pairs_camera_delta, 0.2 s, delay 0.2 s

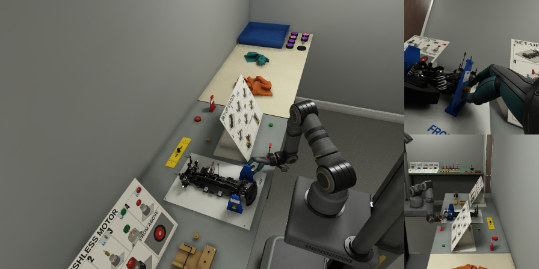R 223 182 1280, -64 76 14, -77 -62 -16, 7, tips 13 26 105, 13 55 106, 5 36 62. Base. Camera 1066, -6 -73 -68

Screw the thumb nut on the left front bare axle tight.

position x=-2 y=-2 z=+2 rotation rx=-6.0 ry=+10.2 rz=-10.6 grip=-7 thumb thumb_x=+2 thumb_y=+22 thumb_z=-9 index index_x=+4 index_y=-22 index_z=-9 middle middle_x=+0 middle_y=+0 middle_z=-3 | base forward=+0 left=+0 turn_left=+0.0
